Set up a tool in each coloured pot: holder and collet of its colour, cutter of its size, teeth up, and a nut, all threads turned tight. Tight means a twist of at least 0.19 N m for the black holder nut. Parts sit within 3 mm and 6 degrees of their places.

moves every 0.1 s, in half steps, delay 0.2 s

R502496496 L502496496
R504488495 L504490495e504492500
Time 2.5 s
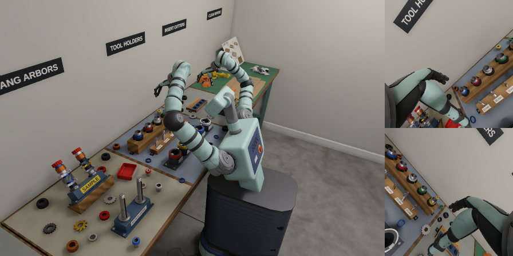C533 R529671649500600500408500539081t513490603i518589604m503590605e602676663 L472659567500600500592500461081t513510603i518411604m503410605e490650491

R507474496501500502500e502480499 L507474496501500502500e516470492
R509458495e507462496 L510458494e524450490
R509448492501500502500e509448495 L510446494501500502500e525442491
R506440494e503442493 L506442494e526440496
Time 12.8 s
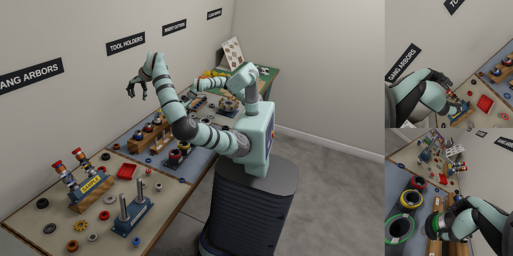C533 R502704592499600501416500446031t513517604i519561605m503559605e570672660 L448632510500600500592500461043t513489605i520433605m505433605e502630448

R535494481
R517492489
R505492497
hold
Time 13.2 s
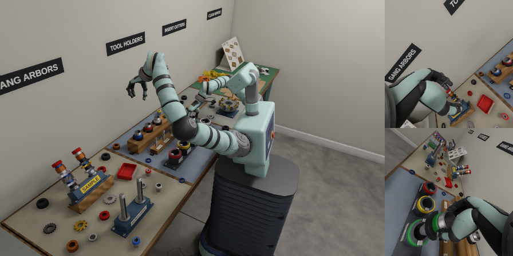C533 R511704586499600500416500446031t513517604i519561605m503559605e571671660 L448632510500600500592500461043t513489605i520433605m505433605e502630448

hold
hold
R502508499500502500500
R499528498500504500500
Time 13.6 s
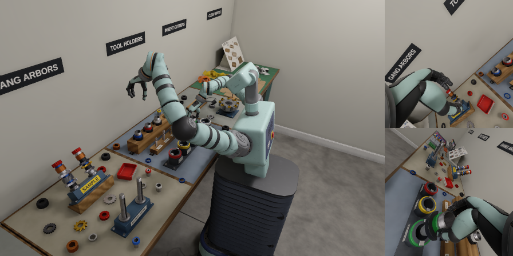C533 R511704586500600500416500446031t513517604i519561605m503559605e571671660 L448632510500600500592500461043t513489605i520433605m505433605e502630448

R500540500
R502542499
R503544498
R503540498
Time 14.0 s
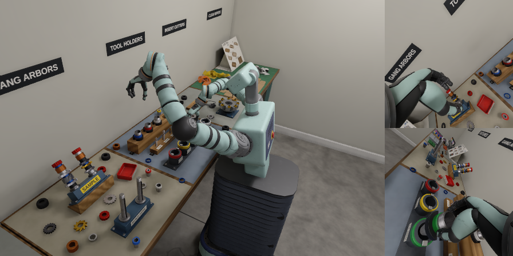C533 R511712586500600500415500447031t513517604i519561605m503559605e571677660 L448632510500600500592500461043t513489605i520433605m505433605e502630448

R504528500
R504516500
R502510499
R502508499
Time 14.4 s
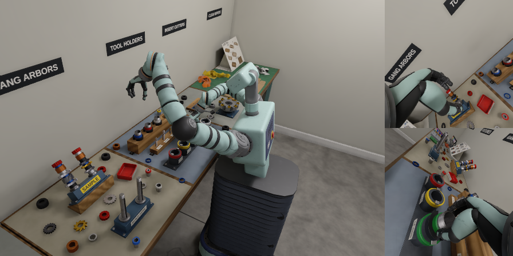C533 R511722586500600500415500447031t513517604i519561605m503559605e572683660 L448632510500600500592500461043t513489605i520433605m505433605e502630448

R503502498
hold
hold
hold
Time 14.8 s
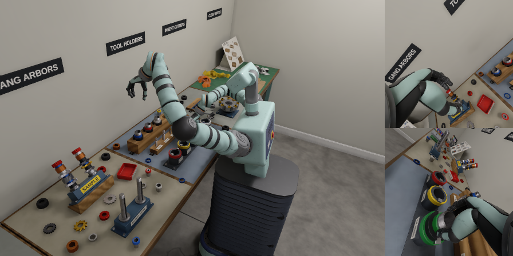C533 R511724586500600500415500447031t513517604i519561605m503559605e572684660 L448632510500600500592500461043t513489605i520433605m505433605e502630448

hold
Rt502517496i498489497m500494498
R502486499t500499500i500499500m500499500
R503470501i500501500m500501500
R503454501t500499500i501502500m500502500
R498446508500502500500t500499500i500502500m500502500
R491442524500506500500t500498500i500502500m500503500
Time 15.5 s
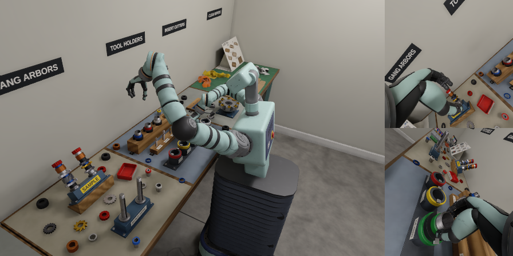C533 R511720586500600500415500447035t513514605i519563605m503561606e572681660 L448632510500600500592500461043t513489605i520433605m505433605e502630448

R479456553500508500500t500493500i500508500m500508500
R465474580500510500500t500491500i499510500m500511500
R459486593500512500500i499507500
R459494598500512500500
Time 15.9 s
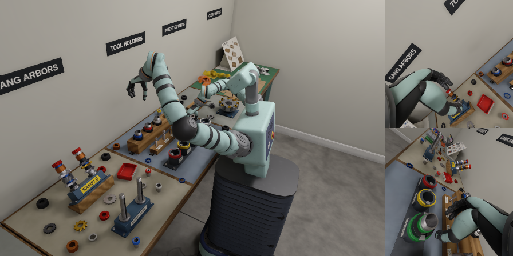C533 R508711592500600500413500450040t513512605i519566605m503564606e575675662 L448632509500600501592500461043t513489605i520433605m505433605e502630448

R458496596501512502500t499499500
R457496597501512502500
R457496597503512501500
R458494596503512501500
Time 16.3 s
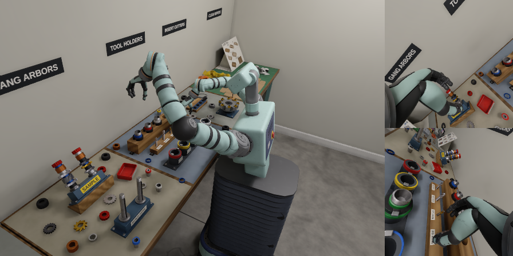C533 R497710616500600500409500459055t513505605i518573605m503573606e581674664 L448632510500600500592500461043t513489605i520433605m505433605e502630448

R458494596501512502500
R458496596501512502500
R458498596503512501500
R458502592503512501500
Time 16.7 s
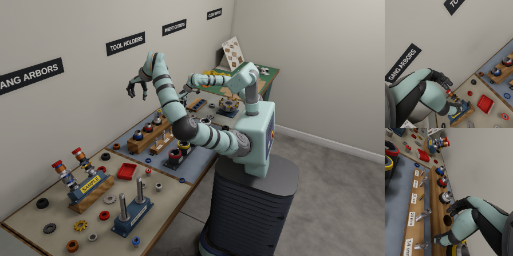C533 R487709638500600499405500467055t512505605i518573605m503573606e579676663 L448632510500600500592500461043t513489605i520433605m505433605e502630448

R464514579503512501500
R473530559503510501500
R485546533
R496556509501502502500
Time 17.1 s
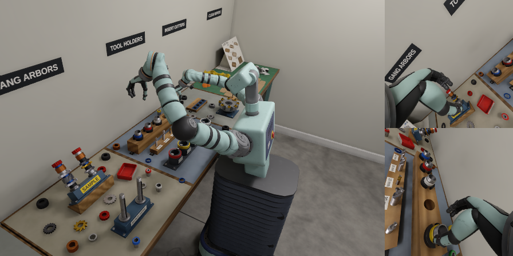C533 R479710656500600500403500475055t512505605i518573605m503573606e574677661 L448632510500600500592500461043t513489605i520433605m505433605e502630448

R500550500
R501538497
R502520496
hold
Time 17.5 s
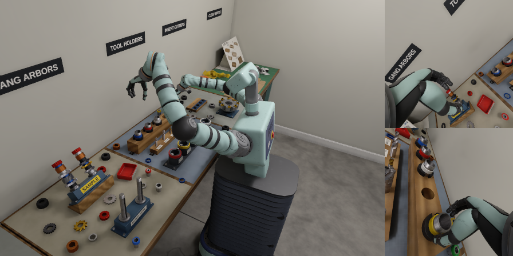C533 R477722660499600500403499477055t512505605i518573605m503573606e572683660 L448632510500600500592500461043t513489605i520433605m505433605e502630448

hold
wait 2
Rt500505500i500495500m500495500
hold
Rm500495500
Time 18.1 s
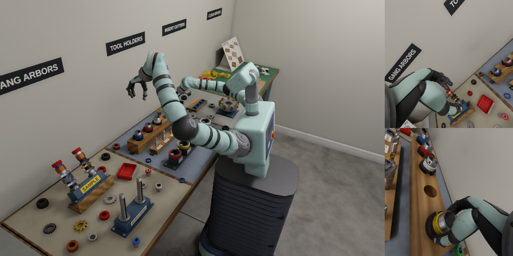C533 R477725660499600500403499477054t512506605i518572605m503572606e573685660 L448632510500600500592500461043t513489605i520433605m505433605e502630448

Rt500504500i500495500m500495500
Rt500504500i500495500m500495500
Rt500504500i500495500m500494500
Rt500504500i500495500m500494500
